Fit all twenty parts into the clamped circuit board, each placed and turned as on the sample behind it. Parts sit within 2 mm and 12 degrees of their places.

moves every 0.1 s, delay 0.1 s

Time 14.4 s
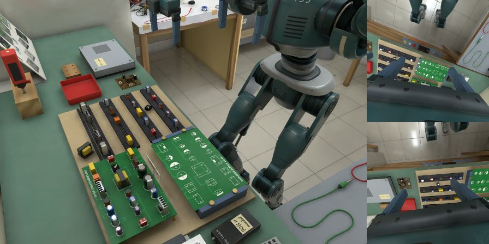C541 R486602478501600500560500420110e484558552 L535580431500600500559500420110e590536382

hold
B501498497
B504494490
B508488480
B513482471
B516476462
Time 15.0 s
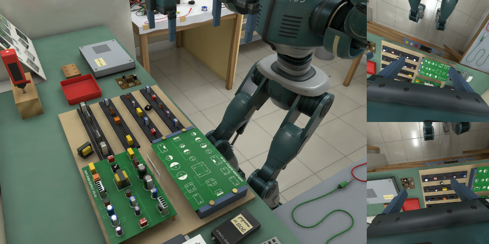C541 R482602484501600500556500417110e483558556 L529580435499600500556500417110e584536384

B519471454
B521467448
B523465444
B523464441
B524463440
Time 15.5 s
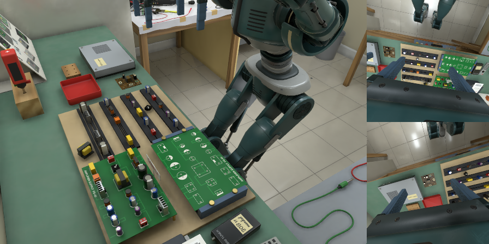C541 R464602513501600500540500408110e479558583 L501580457500600500540500408110e549536395

B523463441
B523464444
B521467448
B518472454
B515477461
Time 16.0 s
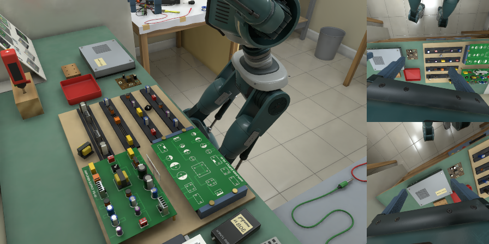C541 R451602550501600500520499402110e480558615 L475580487500600500520500402110e509536417

B513482469
B509487479
B504493490
hold
hold
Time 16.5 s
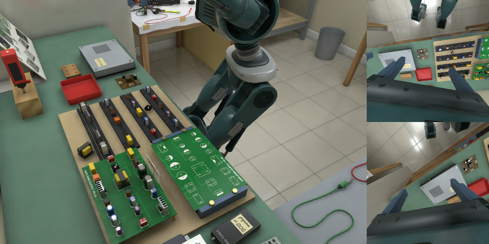C541 R448602566501600499512499401110e483558631 L467580501500600500512500401110e492536431

hold
hold
hold
hold
hold
R500503500 L500503500
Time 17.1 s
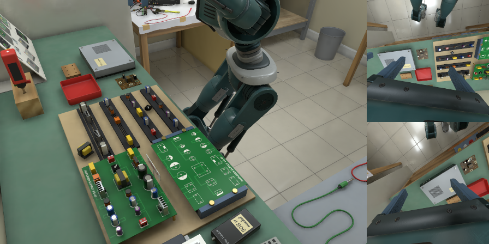C541 R448602565501600500512500401110e483558630 L468580500500600500512500401110e492536430

R500510500e500509500 L500510500e500509500
R500517500e500518500 L500517500e500518500
R500520500e500522500 L500520500e500522500
R500517500e500519500 L500517500e500518500
R500510500e500511500 L500510500e501511500
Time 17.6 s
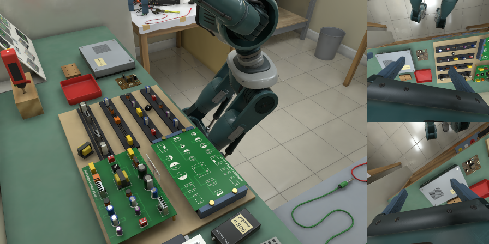C541 R448609565501600500512500401110e483564630 L468586500500600500512500401110e492542430

hold
hold
hold
R500501500
L500501500500500500460
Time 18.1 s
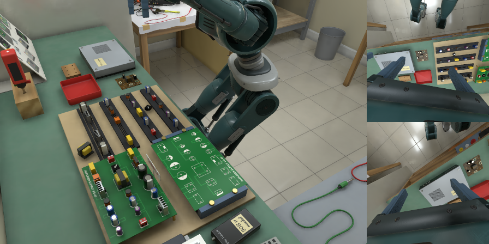C541 R448611565501600500512500401110e483567630 L468588500500600500512500401110e492545430

L500500498500497500460
L500500493500492500460
L501500486500482500460
L502500478500472500460
L502500472500465500460
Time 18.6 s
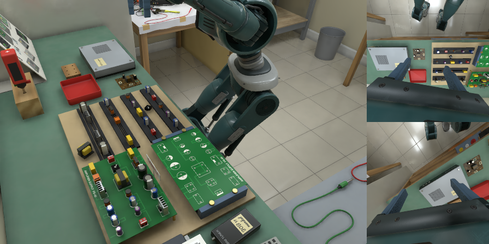C541 R448611565501600500512500401110e483567630 L468588496500600500530500405078e494545428

L502500469500462500460e522495477
L503500468500460500465e524495478
L503500468500460500500e523498479
L502500468500460500500e522500480
L502501468500460500500e522501481
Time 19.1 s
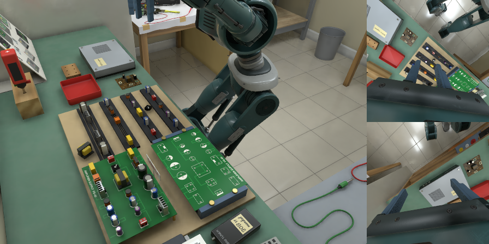C541 R448611565501600500512500401110e483567630 L469589479499600500585501448033e505543416

L503509468499459500500e521504481
L503519468499459500500e520508480
L502528468500460500500e519513479
L502532468500460500500e518516479
L503534468500460500500e518517480
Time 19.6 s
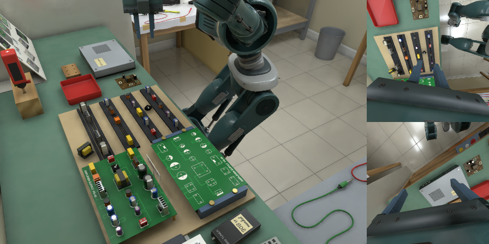C541 R448611565501600500512500401110e483567630 L470596464500600500599500512029e516547405

L503534468500460500500e518518481
L502534468500460500500e518519482
L502534468500460500500
L502534469500460500500e516527483
L503535469500460500500e516532483
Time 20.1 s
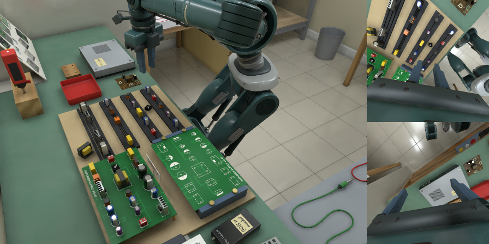C541 R448611565501600500512500401110e483567630 L472616445500600500559500581029e525557395

L502534468500460500500e516534485
L502534468499460500500
L502534469499460500500
L502534469500460500500e518526492
L502532472500464500500
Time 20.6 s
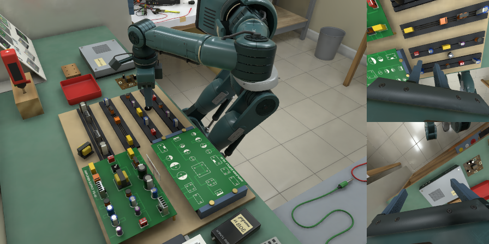C541 R448611565501600500512500401110e483567630 L473635428500600500489500599029e534573388

L501528478500472500500
L501518486500482501500
L500508493500491501500
L500502498
hold
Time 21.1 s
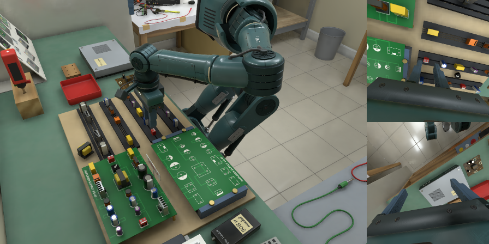C541 R448611565501600500512500401110e483567630 L474645420500600501454499589029e540581386

hold
hold
L501500500499500499500
L503501500
L504503500
L504505500
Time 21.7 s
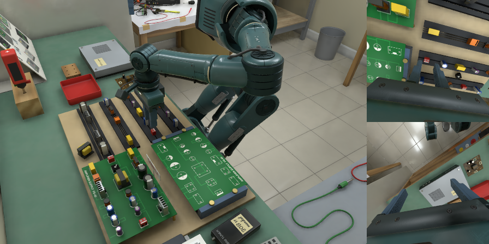C541 R448611565501600500512500401110e483567630 L474645420500600499453501588029e540580386

L503510500
L501515500
L500517500
L500516500
L500514500
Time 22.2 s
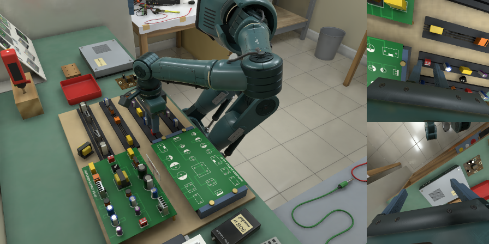C541 R448611565501600500512500401110e483567630 L475652420501600499453501588029e540582385

L500510500
L500506500
L500503500
hold
hold
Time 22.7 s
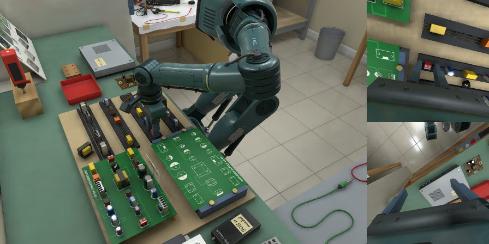C541 R448611565501600500512500401110e483567630 L475656420501600499453501588029e539582386

L500500500499500500470
hold
hold
hold
hold
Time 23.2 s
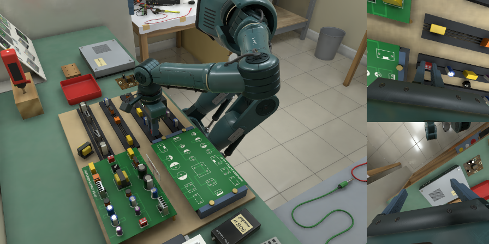C541 R448611565501600500512500401110e483567630 L475656420501600498453502588015e539582386

hold
L500494500
L501487499500501500500
L504480494500505500500
L510476486500510500500
L519473473500519500500
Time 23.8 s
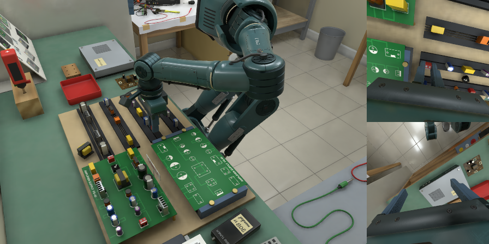C541 R448611565501600500512500401110e483567630 L477650418500600499458501591015e541583385

L527473462500528500500
L533482454500534499500
L535493450500536499500
L536499449499537499500
L537500449499538499500
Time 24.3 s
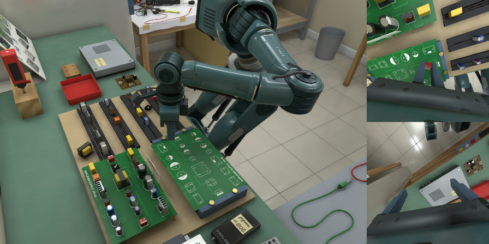C541 R448611565501600500512500401110e483567630 L492641396500600500512500599015e564594386

L537501449499538499500
L536501448499538499500
L536502449499538499500
L534505451499536499500
L529512459499530499500
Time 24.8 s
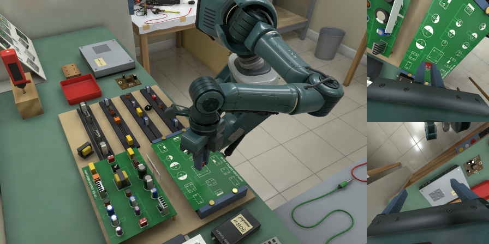C541 R448611565501600500512500401110e483567630 L512641370500600500572500569015e580601393

L521517470499522500500
L511513483499513500500
L504506493
L501501498500501500500
L500501500
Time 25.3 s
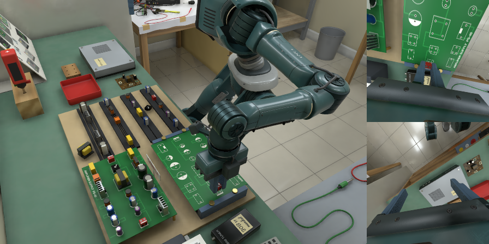C541 R448611565501600500512500401110e483567630 L520647359500600499588500547015e584601395

hold
hold
hold
L501501500
hold
L502502501
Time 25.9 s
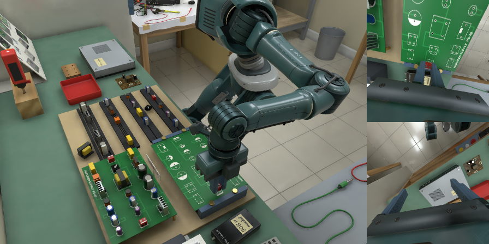C541 R448611565501600500512500401110e483567630 L520647359500600499588500547015e585601395

L502502501
L502502501
L501502500
L501502500
L501502501
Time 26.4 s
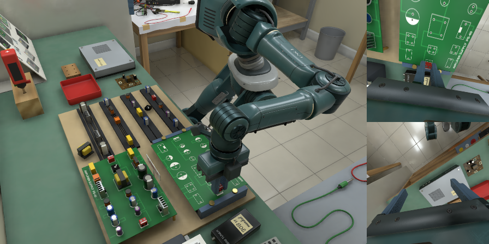C541 R448611565501600500512500401110e483567630 L521648359500600499588500547015e585601395

L501502501e500504501
L501503500
L500503500500501500500
L500503500
L499503500
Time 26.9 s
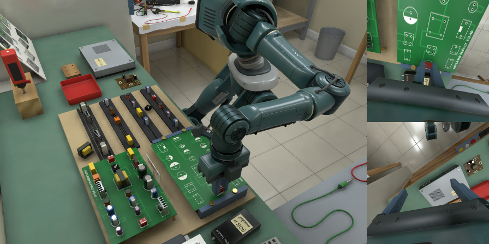C541 R448611565501600500512500401110e483567630 L521649359500600499589500546015e586602396

L500503499
hold
hold
L500502500
L500503500500500500510
hold
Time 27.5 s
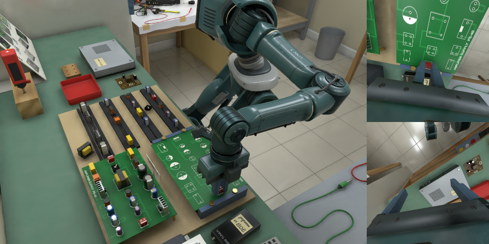C541 R448611565501600500512500401110e483567630 L521650359500600500589500546015e586602396

hold
hold
L500498500
L500490500
L499482501
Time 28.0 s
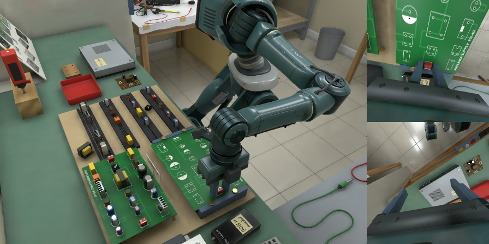C541 R448611565501600500512500401110e483567630 L521651359501600500589500546025e586602396

L495484507
L489490515e496501498
L480496528e494501497
L473498540e491499495
L468500548e486495492
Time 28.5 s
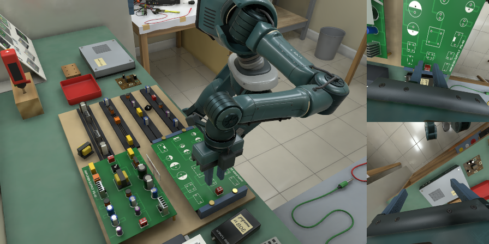C541 R448611565501600500512500401110e483567630 L516644366500600499589500546025e584601395

L465500551e480492489
L465500552e473488487
L465500552e469488487
L466500551
L465500551501499500500
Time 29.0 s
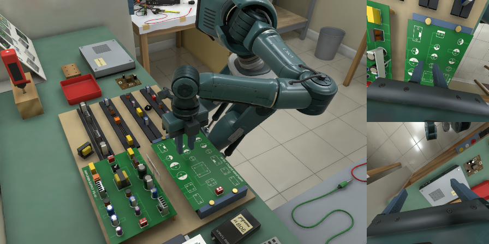C541 R448611565501600500512500401110e483567630 L498644392501600499589500546025e572597389

L465501552
L465500552
L465500552
L465500551
L465500550
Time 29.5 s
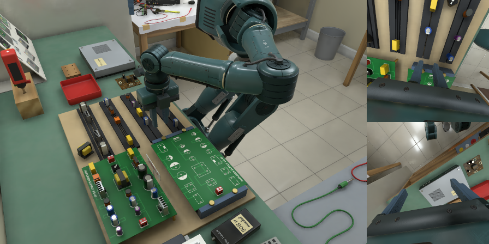C541 R448611565501600500512500401110e483566630 L480644420501600499588500547025e545584385

L466500548e440481517
L472502541e452483517
L479503530e465491515
L488502516
L495501506
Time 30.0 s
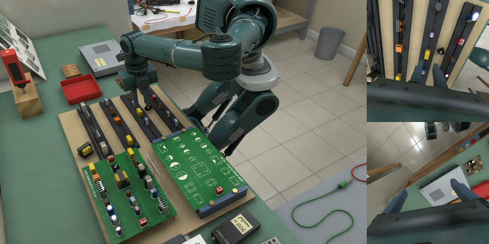C541 R448611565501600500512500401110e483567630 L464645442501600499588500547025e517575393

L498501501
hold
hold
hold
L500506499
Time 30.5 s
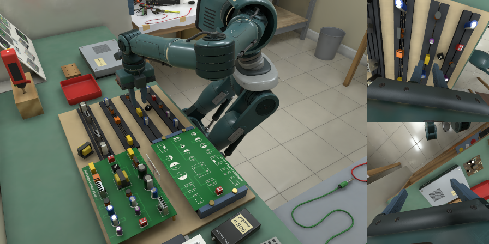C541 R448611565501600500512500401110e483567630 L463646444500600499588500547025e515575394

L499512499
L499517499
L499518499
L499515499501500501500
L500512500
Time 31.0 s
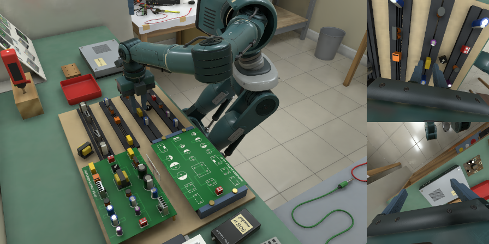C541 R448611565501600500512500401110e483567630 L462653443500600499588500547025e514578394

L500507500
L500504500
hold
hold
L500500500500500500475
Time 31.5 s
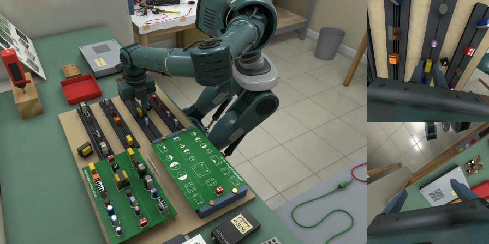C541 R448611565501600500512500401110e483567630 L462656443500600500588500547025e514579394

hold
hold
hold
hold
hold
L500493500
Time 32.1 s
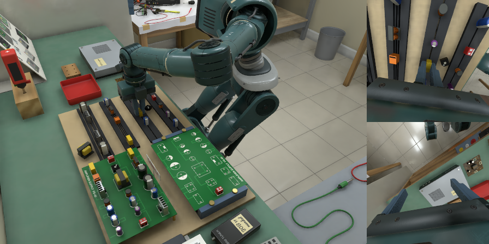C541 R448611565501600500512500401110e483567630 L462656443500600500588500547011e514579394

L501486499
L506480495
L512477488
L522474475
L532474465
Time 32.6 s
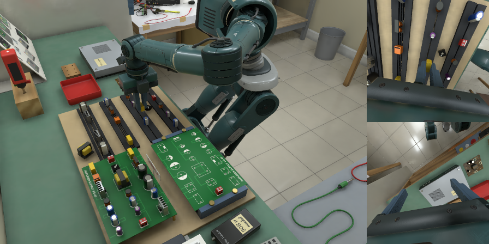C541 R448611565501600500512500401110e483567630 L466646440500600500588500547011e519578391

L538483458
L541494455
L543500453499500499500
L543501453
L542501454e562530509
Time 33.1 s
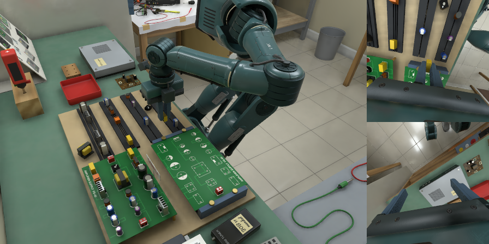C541 R448611565501600500512500401110e483567630 L487640417500600500588500547011e551586385

L542501453e556533515
L542501453e551529519
L543501453e546512520
L543501453e544499520
L543501453e538489519
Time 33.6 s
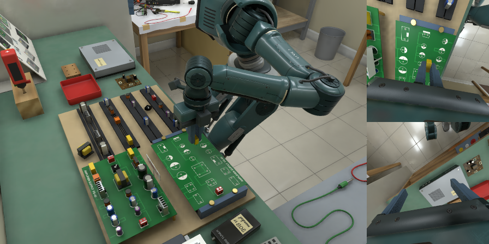C541 R448611565501600500512500401110e483566630 L509641393500600501588500547011e580600393

L542502453
L540504455
L533511462
L525517472
L514514484
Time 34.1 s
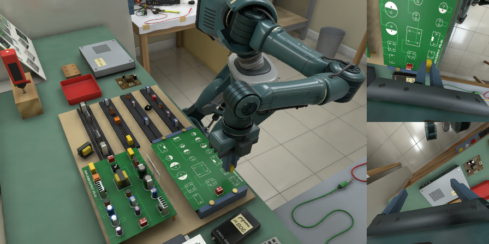C541 R448611565501600500512500401110e483567630 L529644371500600501588500547011e596597401

L506506493
hold
L500501500
hold
hold
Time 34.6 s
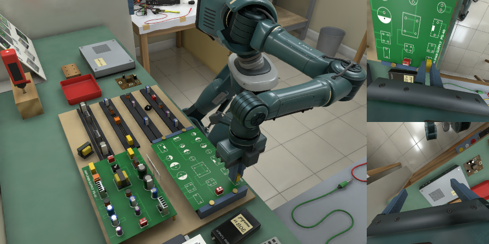C541 R448611565501600500512500401110e483567630 L532647368500600500588499547011e598597403

hold
L500502500e499504500
L500504500
L499505500
L499504500
L499503500
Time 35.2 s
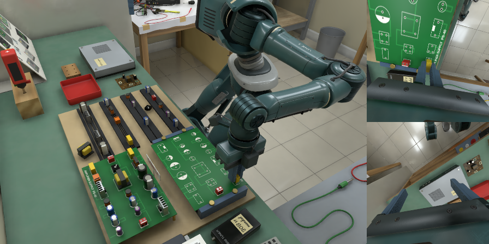C541 R448611565501600500512500401110e483567630 L532649368500600500588500547011e597598403

L500503500
hold
hold
hold
L500501500
L500502500500500500510
